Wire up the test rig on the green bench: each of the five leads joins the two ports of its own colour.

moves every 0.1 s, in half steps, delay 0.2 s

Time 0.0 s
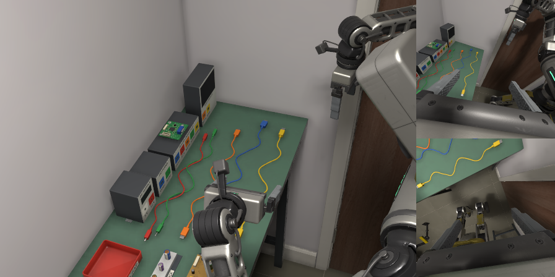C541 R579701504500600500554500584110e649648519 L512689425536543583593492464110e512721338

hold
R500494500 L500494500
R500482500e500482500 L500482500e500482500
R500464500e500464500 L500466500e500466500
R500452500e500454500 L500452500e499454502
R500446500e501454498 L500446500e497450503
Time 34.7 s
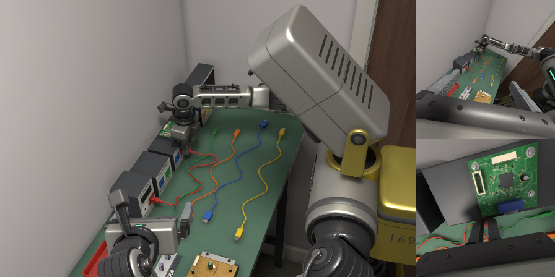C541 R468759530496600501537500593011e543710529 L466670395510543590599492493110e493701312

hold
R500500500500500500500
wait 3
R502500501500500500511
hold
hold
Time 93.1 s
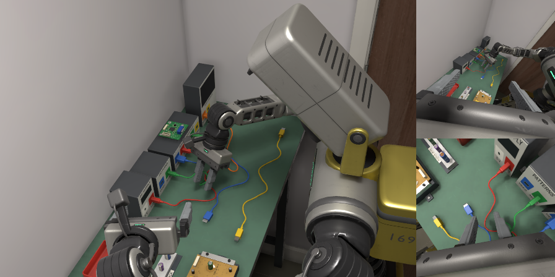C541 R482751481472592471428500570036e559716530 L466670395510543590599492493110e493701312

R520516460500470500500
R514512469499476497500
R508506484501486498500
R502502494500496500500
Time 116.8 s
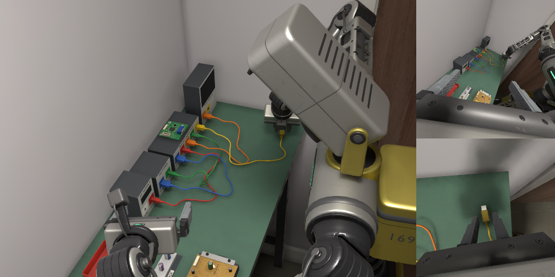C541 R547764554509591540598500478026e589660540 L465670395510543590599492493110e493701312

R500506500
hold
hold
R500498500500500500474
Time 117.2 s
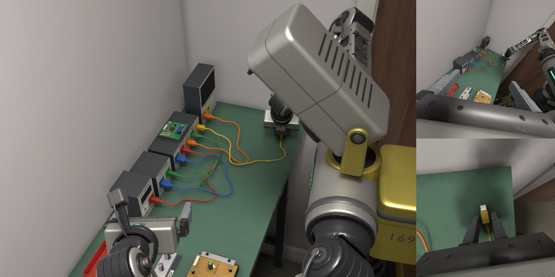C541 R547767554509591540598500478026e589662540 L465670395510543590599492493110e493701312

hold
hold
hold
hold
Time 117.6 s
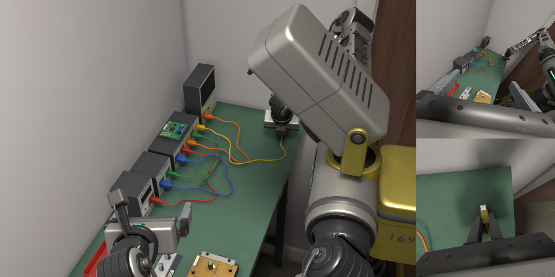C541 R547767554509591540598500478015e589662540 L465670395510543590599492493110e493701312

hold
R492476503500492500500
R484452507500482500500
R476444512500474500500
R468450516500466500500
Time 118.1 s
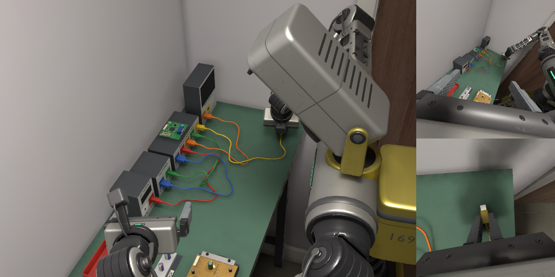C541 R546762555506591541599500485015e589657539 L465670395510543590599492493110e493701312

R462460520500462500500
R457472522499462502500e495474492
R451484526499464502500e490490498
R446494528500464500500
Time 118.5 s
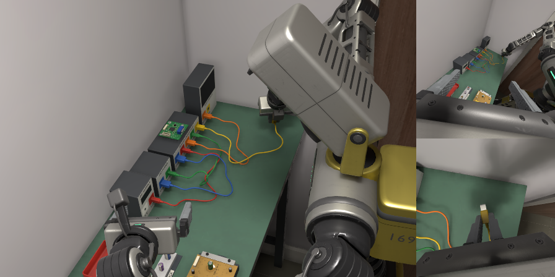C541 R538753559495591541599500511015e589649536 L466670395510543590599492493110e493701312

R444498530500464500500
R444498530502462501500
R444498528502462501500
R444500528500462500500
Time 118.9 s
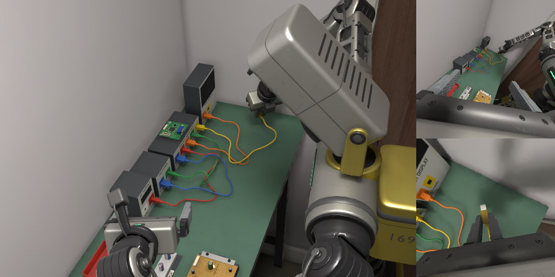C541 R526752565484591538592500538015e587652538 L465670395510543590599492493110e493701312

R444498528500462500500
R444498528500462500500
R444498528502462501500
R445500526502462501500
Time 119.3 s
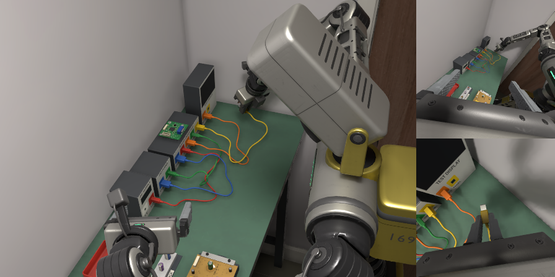C541 R514752571474591532578500562015e585659540 L465670395510543590599492493110e493701312

R448500525502464501500
R456500526500468500500
R462510522500468500500e504636491
R462526515502464501500
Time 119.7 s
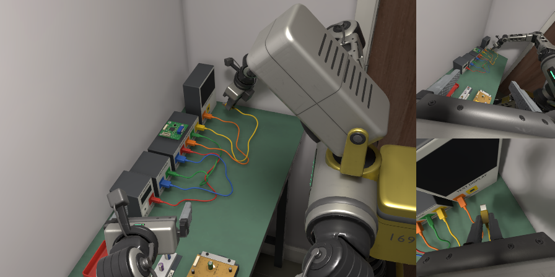C541 R503752577466591524559501580015e587681542 L465670395510543590599492493110e493701312

R464534510502468501500
R469534507500476500500
R481522505502486501500
R492508503
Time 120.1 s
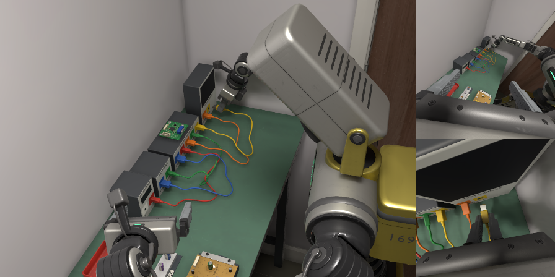C541 R495758579461591516540501592015e581699539 L465670395510543590599492493110e493701312

R499500502
hold
hold
hold
hold
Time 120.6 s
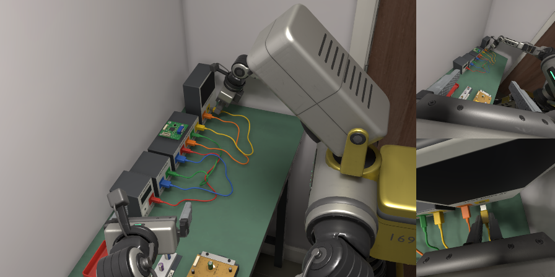C541 R494759580460590516538500593015e580700539 L465670395510543590599492493110e493701312

hold
R496500500
R490500503501498498500
R488500504
R488498504500500500500
R490498505
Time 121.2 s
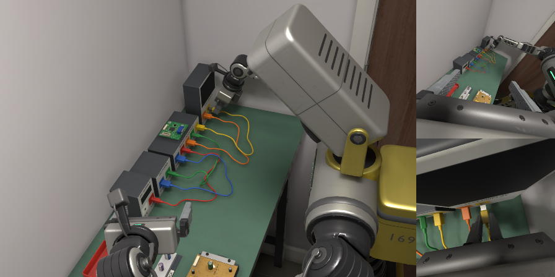C541 R493759580461591516537500593015e578702538 L465670395510543590599492493110e493701312

R488500504
R487500506
R487500506
R484500507
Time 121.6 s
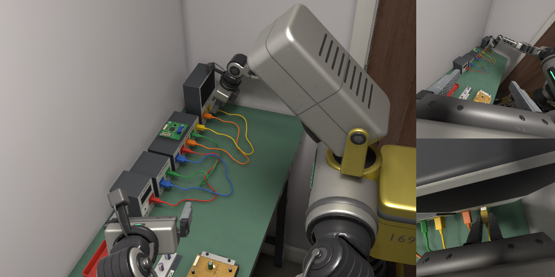C541 R491759581461591516537500593015e575703538 L466670395510543590599492493110e493701312

R483500506
R480500507
R480500507
R477500508
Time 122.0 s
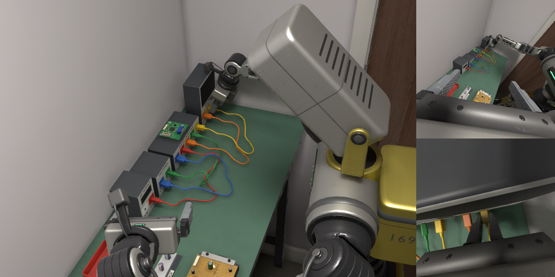C541 R490759582462591515537500593015e573704538 L466670395510543590599492493110e493701312

R470500510
R468500511
R497504501500500500500
R497504501501500503500
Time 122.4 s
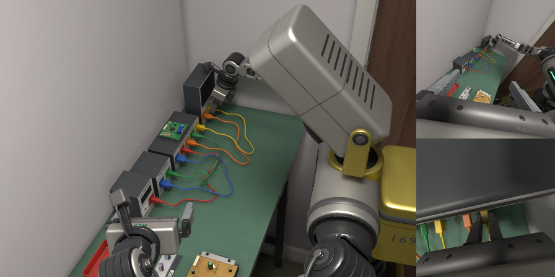C541 R490759582465592514538500593015e571705537 L466669395510543590599493493110e493701312

hold
hold
R495504502
hold
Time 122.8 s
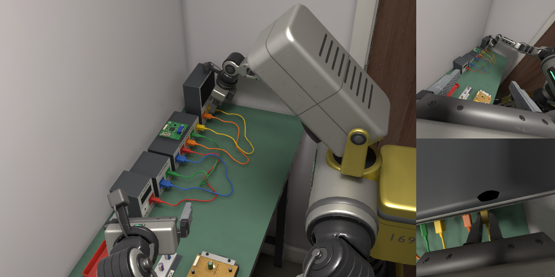C541 R490759582464592515538500593015e572704538 L466670395510543590599492493110e493701312

R497502501
R503502499
R505502498 L499500502
hold
R505502498
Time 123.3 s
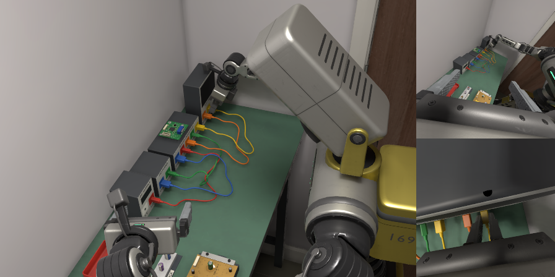C541 R490759582463592515537500593015e573704538 L465670395510543590599492493110e493701312

hold
hold
R500500500500500500500
hold
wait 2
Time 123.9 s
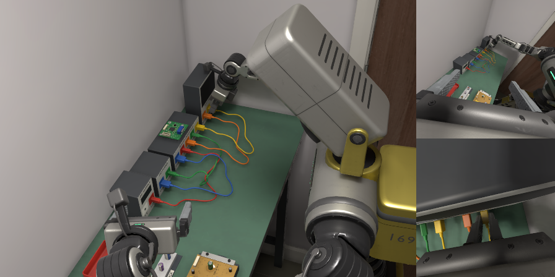C541 R490759582463592515538500593015e573704538 L466670395510543590599492493110e493701312

R502500501500500500511
hold
hold
hold
R503494497
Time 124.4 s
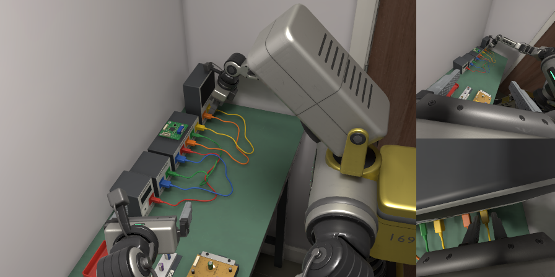C541 R490759582463592515538500593026e573704538 L466670395510543590599492493110e493701312

R521472491
R533450481500500500508 L500500500
R530438456
R520438433501500503517
R510442424
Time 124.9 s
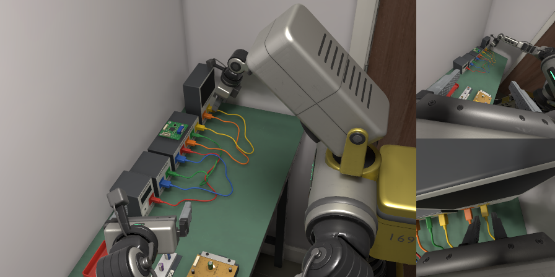C541 R495752579463591516538500593026e582695540 L466670395510543590599492493110e493701312

R504448422499498504521e510346506 Le500502500
R504448422499498504500
R509442422500502504509
R509442416
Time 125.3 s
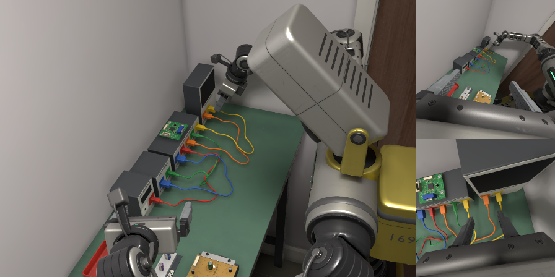C541 R497740562461591516537500593051e587665541 L465670395510543590599492493110e492701312

R509440416501500503507
R507444421501500503500
R506450429500500504500
R503462448
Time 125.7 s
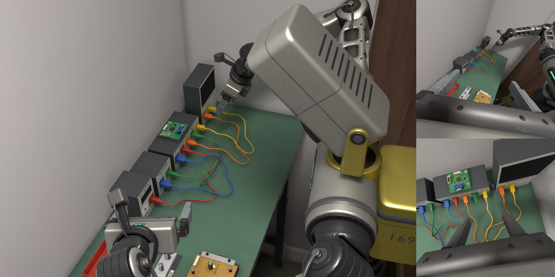C541 R499727544459589517538499593067e589650536 L465670395510543590599492493110e492701312

R502476467
R499490485
R500496496500498500503e499492497
hold
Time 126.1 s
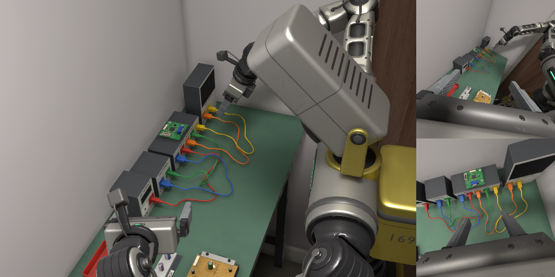C541 R500720534457589518538500593067e590647535 L465670395510543590599492493110e492701312

hold
hold
hold
hold
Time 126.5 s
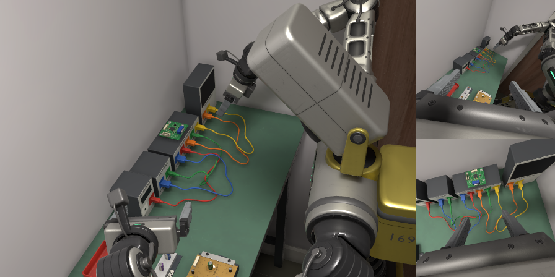C541 R500719534457589517537500593070e590646534 L465670395510543590599492493110e493701312

hold
hold
hold
hold
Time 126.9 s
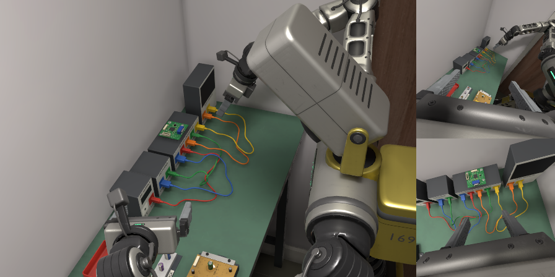C541 R500719534457589517537500593070e590646534 L465670395510543590599492493110e493701312

hold
hold
hold
hold
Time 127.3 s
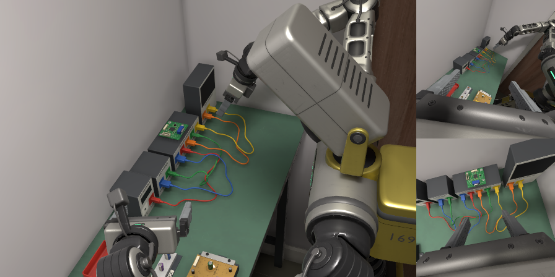C541 R500719534457589517537500593070e590646534 L465670395510543590599492493110e493701312

done
